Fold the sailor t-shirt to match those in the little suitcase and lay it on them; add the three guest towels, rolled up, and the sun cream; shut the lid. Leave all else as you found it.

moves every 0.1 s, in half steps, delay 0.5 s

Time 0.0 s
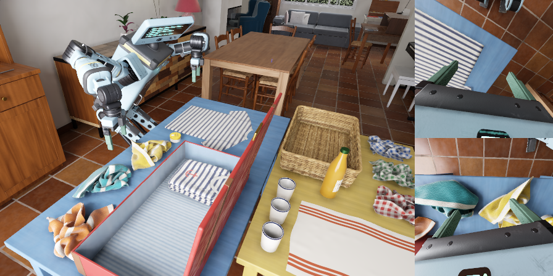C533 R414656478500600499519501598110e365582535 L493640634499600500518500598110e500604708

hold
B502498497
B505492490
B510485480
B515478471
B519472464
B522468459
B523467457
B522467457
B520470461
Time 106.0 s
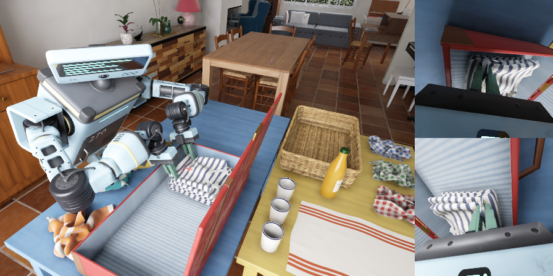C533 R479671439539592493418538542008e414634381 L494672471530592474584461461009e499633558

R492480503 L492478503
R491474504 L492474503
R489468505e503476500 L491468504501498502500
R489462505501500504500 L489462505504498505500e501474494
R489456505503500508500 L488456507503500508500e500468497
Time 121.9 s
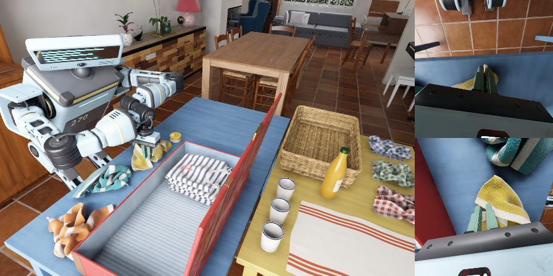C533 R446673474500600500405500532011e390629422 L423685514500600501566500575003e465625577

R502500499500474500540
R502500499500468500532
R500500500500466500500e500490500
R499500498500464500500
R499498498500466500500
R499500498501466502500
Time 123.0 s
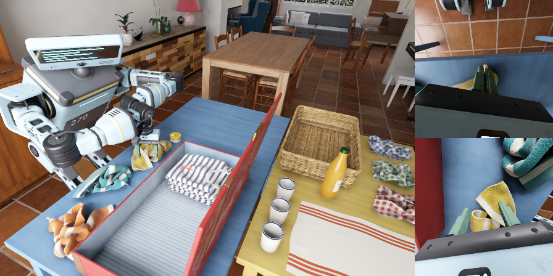C533 R446673473500600500400500493063e390628422 L423685514500600501566500575003e465625577

R502500499500466500500
R502500499500466500500
R499500498500468500500
R499500498500466500500
R500500500500466500500
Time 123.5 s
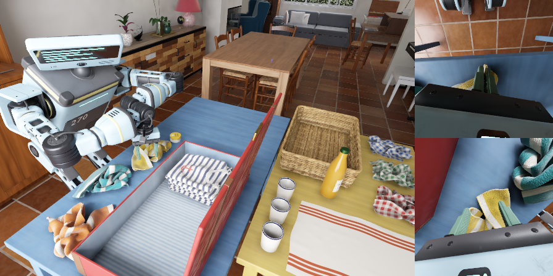C533 R446673473500600500406500465063e390628422 L423685514500600501566500575003e465625577

R500500500500466500500e500492500
R502498499500466500500
R500498497500466500500
R500500500500466500500
R500500500500466500500
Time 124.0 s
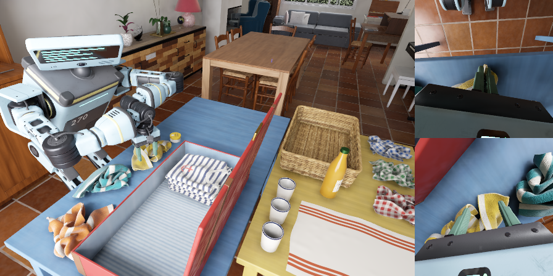C533 R446673472500600500425500434063e389629422 L423685514500600501566500575003e465625577

R500498500500466500500
R500500497500466500500
R500500497500468500500
R500502500501470502500
R500514500501480502500
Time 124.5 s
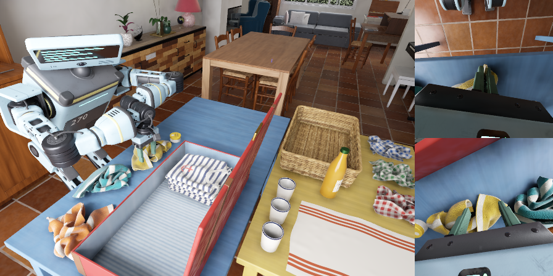C533 R446672472500600500450500413063e389628422 L423685514500600501566500575003e465625577

R500528500
R500534500
R500534500
R500534500e494512495
R500532500
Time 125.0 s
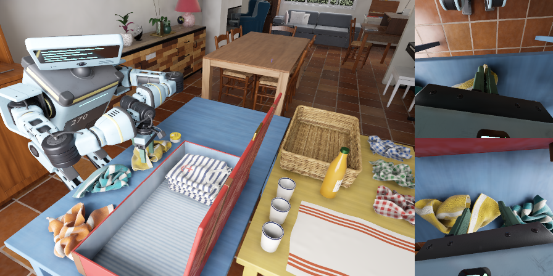C533 R446672472500600500476500403063e389628422 L423685514500600501566500575003e465625577

R500518500
R500506500
hold
hold
R498502501
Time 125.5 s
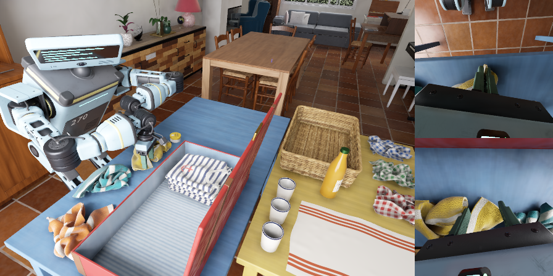C533 R446681472499600500479500402063e389632422 L423685514500600501566500575003e465625577

R498508501
R497512500
R497508500
hold
R500504500500500500500
R500504500
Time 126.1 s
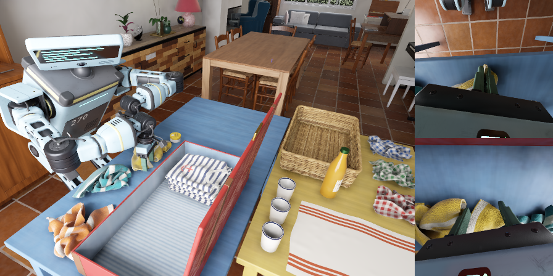C533 R446684472499600500479500402063e389633422 L423685514500600501566500575003e465625577

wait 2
R500504500500500500490
R500504500500500500490
R499502498500500500490
R499502498498500501490
R499504498498500501490
R500504500498500501490
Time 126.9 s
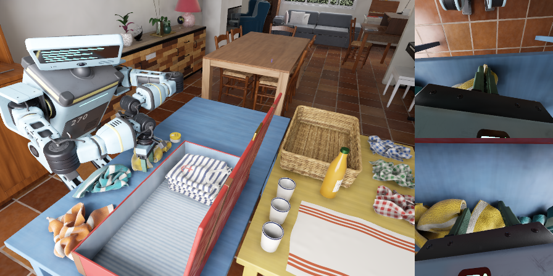C533 R446685472500600501479501402063e388634421 L423685514500600501566500575003e465625577

R499502498500500500490
R499502498500500500490
R500504497498500501490
R502504499498500501490
R500502500500500500490
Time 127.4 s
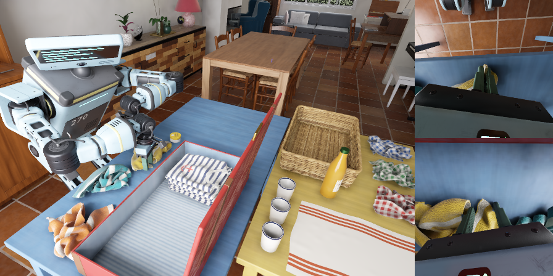C533 R446685472500600501479501402035e388634421 L423685514500600501566500575003e465625577

R499502498500500500493
R499504498498500501494
hold
R500502497
hold
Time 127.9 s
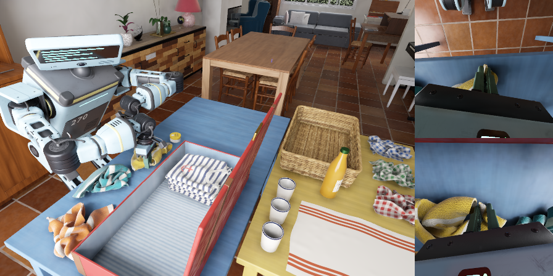C533 R446685472500600501479501402013e388634421 L423685514500600501566500575003e465625577

R500502500500500500490
R500502500
hold
hold
hold
hold
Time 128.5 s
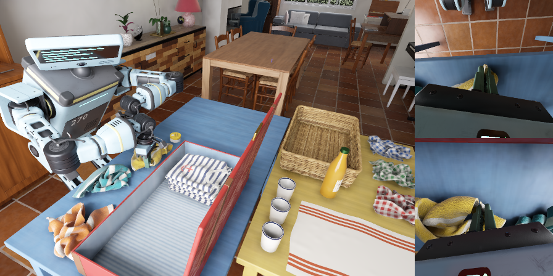C533 R446685472500600500479500402006e388634421 L423685514500600501566500575003e465625577

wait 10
R499490498499504498500 L503486500500502500500
R499474498499508498500 L503472500500506500500
R499466498500510500500 L503464500499508498500e500474503
R499464498498510501500 L503464500499508498500e500474503
R499466498498510501500 L503466500500508500500e500478503
R499466498500510500500 L504468499500508500500e500478507
R496464498499518498500 L508466501500514500500
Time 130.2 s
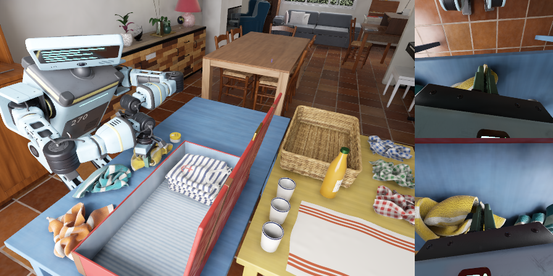C533 R445682472501600500476500403004e388633421 L423682514500600501567500574003e465623578

R490466497498528497500 L514466502500522497500
R488470497499534498500 L518468504499524496500
R489466495500534497500 L518466504499526496500
R489464495500534497500 L515466504500526497500
R489466495500534497500 L514466502500524497500
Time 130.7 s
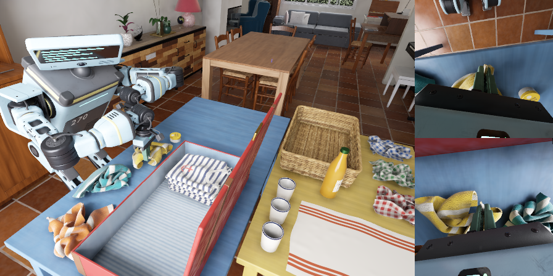C533 R445672472501600500465500406004e388628421 L424672514500600500574500568003e465617579

R489466495500534497500 L517466503500524497500
R488466497498532497500 L517466503499524496500
R488466497498532497500e489462491 L517466503499526496500
R489466495500534497500e486452491 L517466503500526497500
R489466495500534497500e488460494 L517466503500524497500
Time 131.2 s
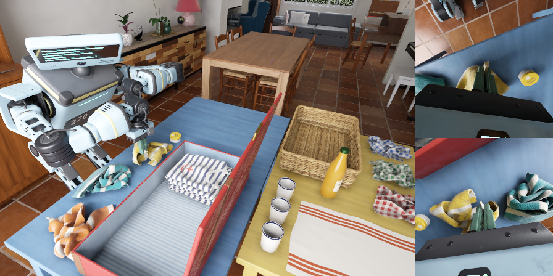C533 R442663471503600499438501422004e386624419 L429663515503600499587498549003e465612582

R489466495500534497500 L517466503499524496500
R489464498502534496500 L517464503499524496500
R488462501504534495500 L517462500499524496500
R488462501504534495500 L518462497500524493500e496480505
R488462501504534495500 L519462496500524493500e495476506
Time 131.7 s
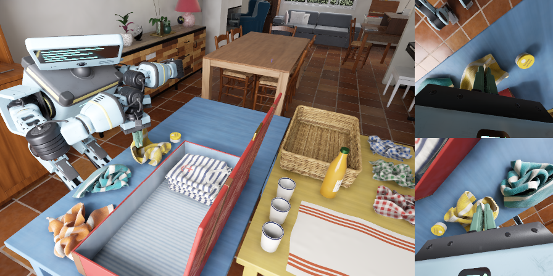C533 R438654470506600497417503444004e383615417 L433653516506600497596495527003e465609585

R488460501504534492500 L519462496498524494500e494478505
R488462501504534492500 L519462499498524494500e493474510
R488460501505534494500e483464497 L519460499500522493500e491464514
R488462501504534495500e479454498 L518462497501522494500e490470507
R488462501502534493500e480458500 L518462497499524496500e494482509
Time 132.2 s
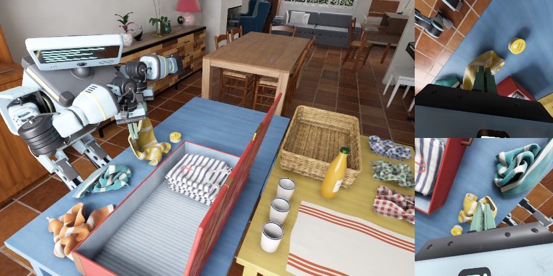C533 R435644470510599497404509473004e381609416 L438643516510599495599490505003e464604587

R488462501504534492500 L518460497498524494500
R490460500505534494500 L519460499498524494500
R490462500504534495500 L519462496500524493500
R488462501504534495500 L519462496500522493500
R490460500504532492500 L518460497498522494500
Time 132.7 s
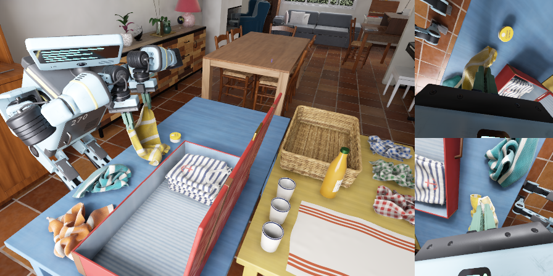C533 R432634470515599497401515502004e377602415 L443634515513599492598486485003e462598589

R496448498501522492500 L513448498497514492500
R502436496499510491500e489464513 L510438497496506491500
R505430496497504492500e491462514 L508432497496502491500
R505432496497502492500e496466518 L509432499496502491500
R506432495496504491500e493466518 L508432497494502492500
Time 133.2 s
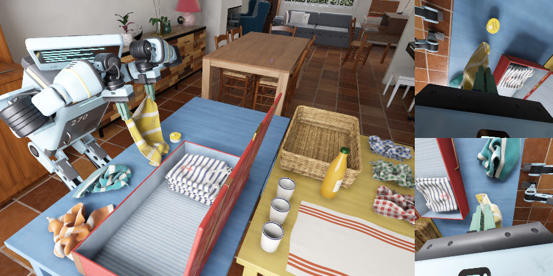C533 R429623470520598496408520533004e374595415 L448623514516598487591480465003e461595590

R506432495497504490500e493468518 L508432497494502492500
R506430495497504490500e494468519 L509430499496502491500
R506430495496504491500e494468522 L509432499496502491500
R506430495497504492500e494470522 L508432497496502491500
R505436496497502492500e494470522 L509436499496502491500
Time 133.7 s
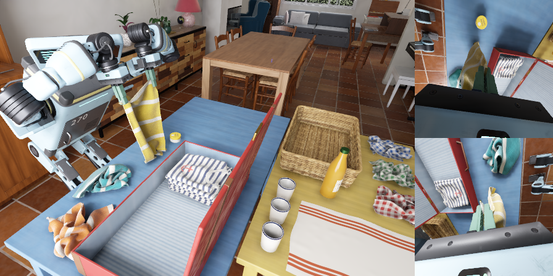C533 R430606469527596493413528540004e371586419 L451605514523596482588472461003e458588589

R502460496498502494500 L506460498
hold
hold
hold
hold
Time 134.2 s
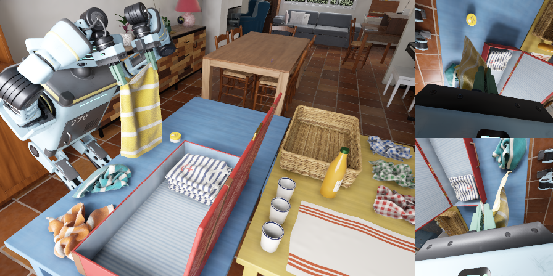C533 R432586468535593490416535542004e370577424 L453587513530593478584464460003e452579587

L498500501
hold
hold
hold
hold
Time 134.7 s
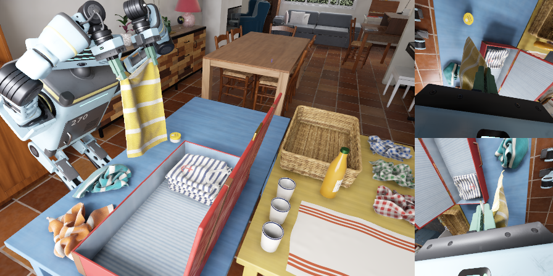C533 R432583468536593490417537542004e369575426 L454583512531592477584462460003e451576586

hold
hold
hold
hold
hold
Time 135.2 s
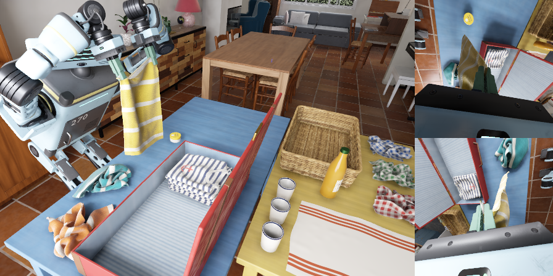C533 R432583468536593490417537542004e369575426 L453583512531592477584462460003e451576586

hold
hold
hold
hold
hold
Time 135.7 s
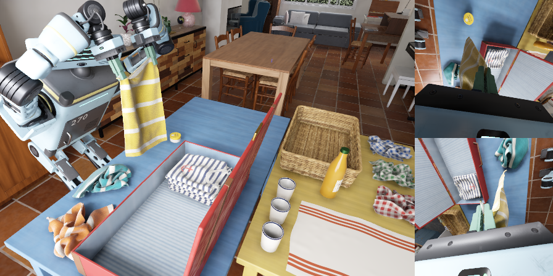C533 R432583468536593490417537542004e369575426 L453583512531592477584462460003e451576586

hold
hold
hold
hold
hold
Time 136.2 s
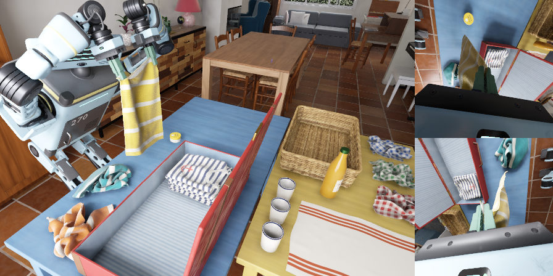C533 R432583468536593490417537542004e369575426 L453583512531592477584462460003e451576586

hold
hold
hold
hold
hold
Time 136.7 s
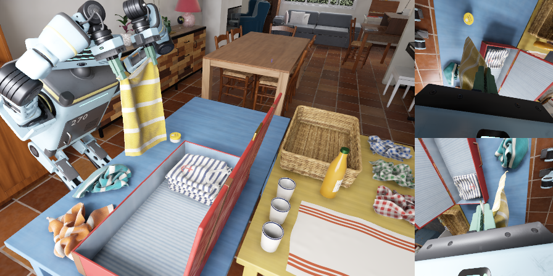C533 R432583468536593490417537542004e369575426 L453583512531592477584462460003e451576586

hold
hold
hold
R511490495496502491500 L510490497496498491500
R520480490490502483500 L519480491490498483500
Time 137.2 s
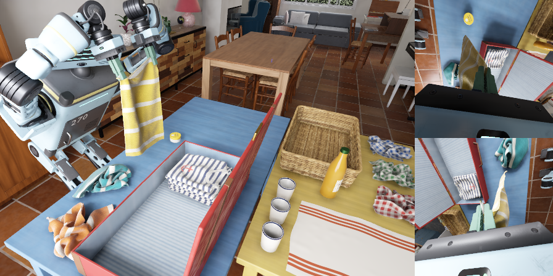C533 R432583468536593490417537542004e369575426 L453583512531592477584462460003e451576586

R522476489489502478500 L522476489489500481500
R522478489489500478500 L520478490489500481500
R515486494492500486500 L512486493493498488500
hold
L503500500499500498500
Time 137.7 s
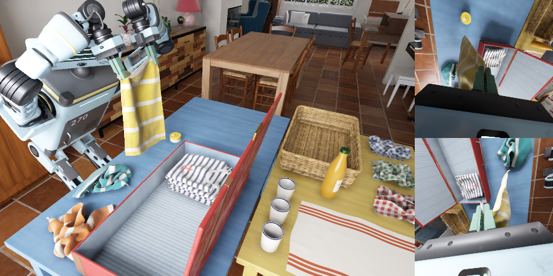C533 R434581467542590487420543541004e369574427 L455581512537590475582456462003e450576587

hold
hold
hold
B500502500
L500500500 B501505500
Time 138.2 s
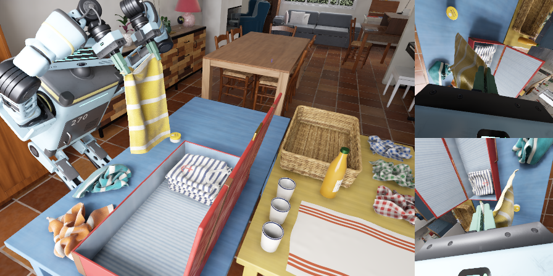C533 R437577466551584482425553539004e368573427 L458578510545585471577447465003e449575587

B501508500
B501511500
R500500500 B501513500
B502516500
B502519500
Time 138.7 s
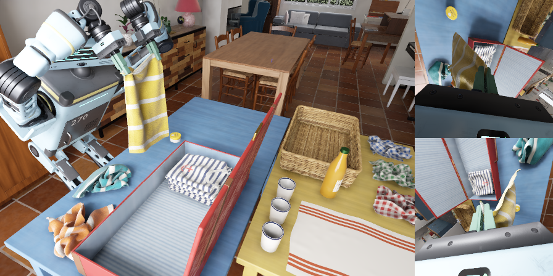C533 R437577466551584482425553539004e368573427 L458578510545585471577447465003e450575588

B502522500
B502524500
B502526500
B503528500
B503530500
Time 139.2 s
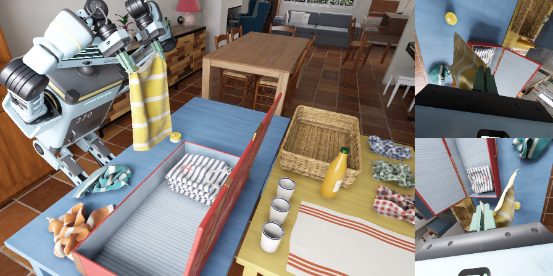C533 R441577472551584482425553539004e371573432 L462578516545585471577447465003e453575593

B503532500
B503534500
B503536500
B504537500
B504538500
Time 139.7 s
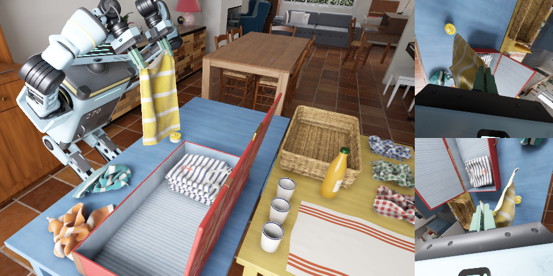C533 R449577486551584482425553539004e380573447 L470578530545585471577447465003e462575607

B504538499
B503538499
B503539500
B504540500
B504540500
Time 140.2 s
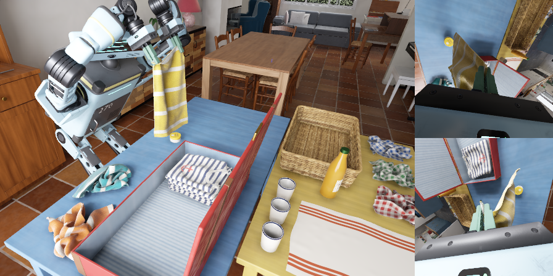C533 R459577503551584482425553539004e391573464 L481578547545585471577447465003e472575624

B504539500
B504539500
B504538500
B503537500
B503536500
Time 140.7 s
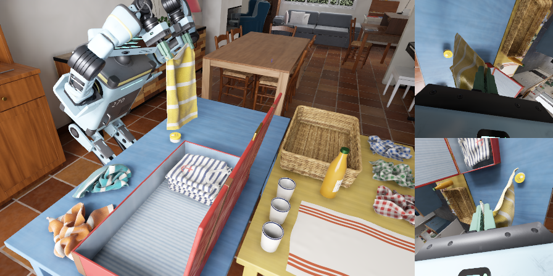C533 R471577521550584482425553539004e401573482 L492578565545585471577447465003e483575642

B503534500
B503533500
B503531500
B503529500
B503527500
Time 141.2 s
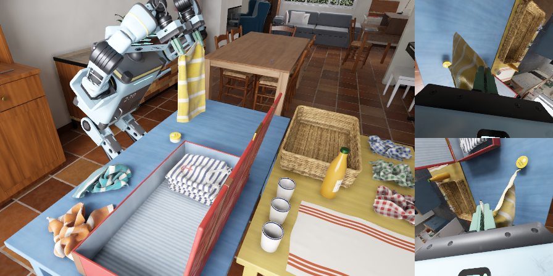C533 R480577537550585482425553539004e410573496 L502578581544585471577447465003e492575657

B502525500
B502522500
B502520500
B502517500
B501514500
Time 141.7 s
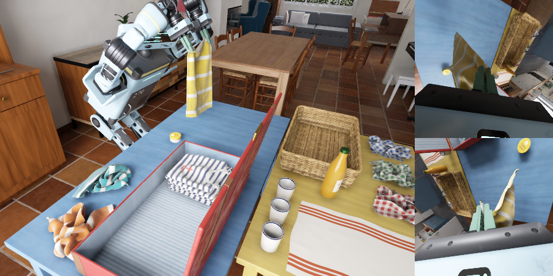C533 R489577552550584482425553539004e420573511 L511578596545585471577447465003e502575672

B501512500
B501509500
B501506500
hold
hold
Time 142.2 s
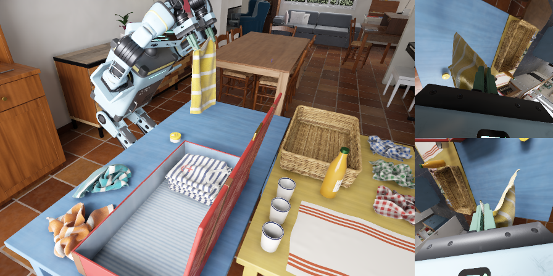C533 R495577562550584482425553539004e426573521 L517578606544585471577447465003e508575682

hold
hold
hold
hold
hold
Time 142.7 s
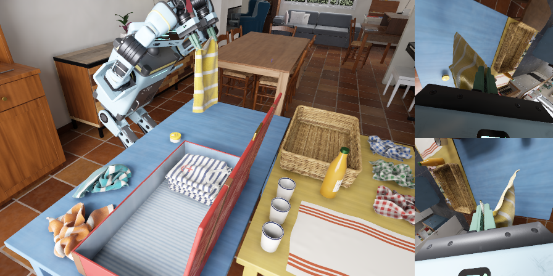C533 R497577564550585482425553539004e428573525 L519578609544585471577447465003e510575686

R519502491500500500500 L519504491
R538506484 L540508483
R558514475 L557514473
R570518467 L567518466
R576520462 L575520460
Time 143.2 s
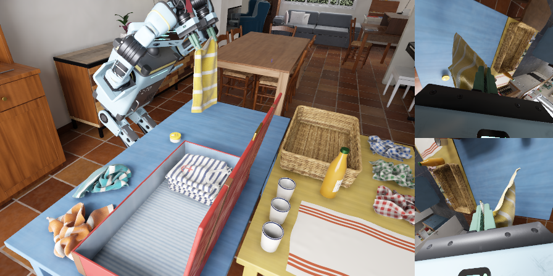C533 R497577564550584482425553539004e428573525 L518578608545585471577447465003e510575686

R581522461e529516513 L581520458
R582522460e530514518 L582522460
R581520461500500497500e534514522 L581522461
R571520465 L572520463499502498500
R560518471 L561518468
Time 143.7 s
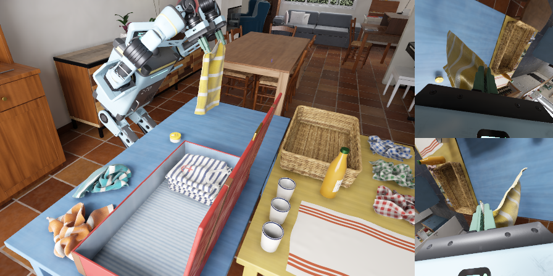C533 R513581557550585483424552539004e435577527 L534582601544585471578448465003e512579680

R542514479 L542514479
R525514487 L525512487
R512512493 L511512492e500500497
R502514499 L503514498
R492520503 L494520505
